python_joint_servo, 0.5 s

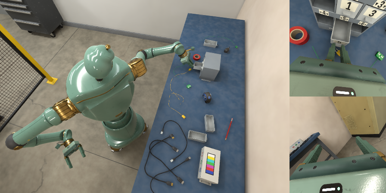R joints -27 81 -56 121 -60 -108 18, 258 -394 788, 100 -2 -7, -4 -93 -36, 110. L joints -41 27 81 105 -130 76 -35, 165 722 867, 55 40 -73, 59 -81 0, 17. Torso joints 236. Base. Camera 668 -60 1832, -44 26 -86, 58 81 -6
right.servo_j([-0.478, 1.407, -0.976, 2.107, -1.048, -1.887, 0.307])
right.gripper.move(0.110)
left.servo_j([-0.723, 0.474, 1.417, 1.836, -2.274, 1.322, -0.618])
left.gripper.move(0.017)
torso.move(0.236)
base.move(0.000, 0.000, 0.000)

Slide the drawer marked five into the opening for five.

left.servo_j([-0.661, 0.655, 1.338, 1.678, -2.309, 1.295, -0.560])
left.gripper.move(0.000)
